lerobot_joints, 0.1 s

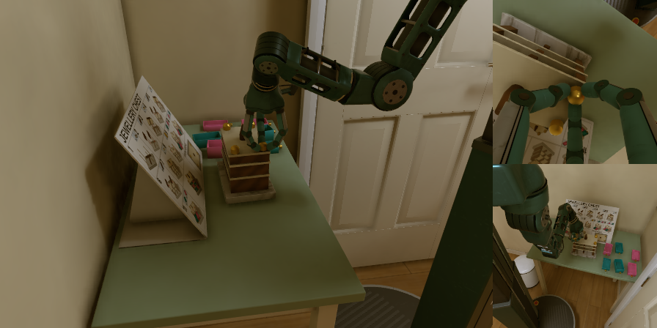R joints -65 17 98 -43 -110 -105, 305 319 952, 1 0 -100, -90 44 0, 17, tips 0 -15 152, 16 9 151, -15 9 152. Torso joints 787. Base. Camera -321 776 1331, 73 -48 -49, -55 -83 -1
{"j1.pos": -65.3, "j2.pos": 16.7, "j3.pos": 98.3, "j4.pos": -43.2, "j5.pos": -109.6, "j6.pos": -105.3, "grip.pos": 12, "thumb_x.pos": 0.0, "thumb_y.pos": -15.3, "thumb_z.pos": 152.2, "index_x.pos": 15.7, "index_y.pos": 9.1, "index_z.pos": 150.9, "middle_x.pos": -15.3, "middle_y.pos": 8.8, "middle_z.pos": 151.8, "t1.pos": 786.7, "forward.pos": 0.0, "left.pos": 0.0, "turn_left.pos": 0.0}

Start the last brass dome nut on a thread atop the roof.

{"j1.pos": -64.5, "j2.pos": 13.9, "j3.pos": 103.1, "j4.pos": -38.5, "j5.pos": -101.1, "j6.pos": -119.3, "grip.pos": 13, "thumb_x.pos": 0.0, "thumb_y.pos": -15.5, "thumb_z.pos": 151.8, "index_x.pos": 16.7, "index_y.pos": 10.1, "index_z.pos": 150.9, "middle_x.pos": -16.3, "middle_y.pos": 9.8, "middle_z.pos": 151.8, "t1.pos": 786.6, "forward.pos": -0.1, "left.pos": 0.0, "turn_left.pos": 0.0}
